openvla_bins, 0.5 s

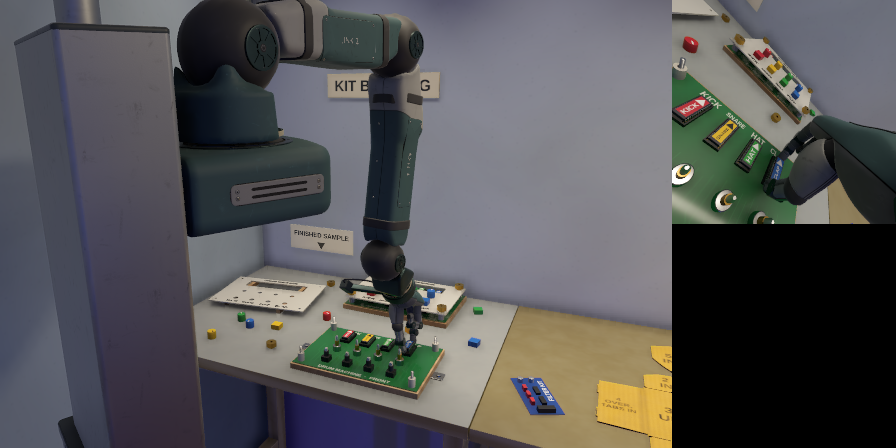R 146 237 1099, 8 97 21, 53 -22 82, 20, tips 16 21 124, 15 68 125, 7 45 63. Base. Camera 550, -1 -97 -26

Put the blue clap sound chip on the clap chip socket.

128 130 128 128 128 128 14 128 128 128 128 128 128 128 128 128 128 128 128
